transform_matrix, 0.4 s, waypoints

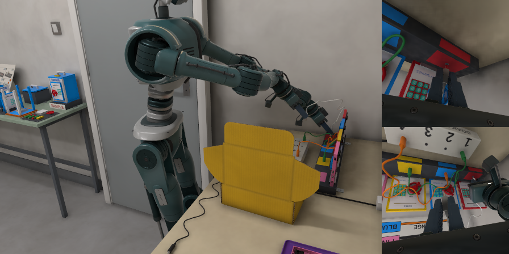R 561 134 199, 62 15 -77, -24 97 -1, 11. L 698 286 65, 63 9 -77, -15 99 -1, 10. Base. Camera 395 -1172 676, -22 90 -38, 97 22 -6
right matrix: -0.746 -0.240 0.621 0.561 -0.188 0.971 0.150 0.134 -0.639 -0.005 -0.769 0.199; gripper: 0.011
left matrix: -0.760 -0.149 0.632 0.698 -0.121 0.989 0.088 0.286 -0.638 -0.009 -0.770 0.065; gripper: 0.010
base: 0.000 0.000 0.000

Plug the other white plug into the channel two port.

right matrix: -0.746 -0.240 0.621 0.561 -0.188 0.971 0.150 0.134 -0.639 -0.005 -0.769 0.200; gripper: 0.000
left matrix: -0.760 -0.150 0.632 0.698 -0.121 0.989 0.089 0.286 -0.638 -0.009 -0.770 0.056; gripper: 0.000
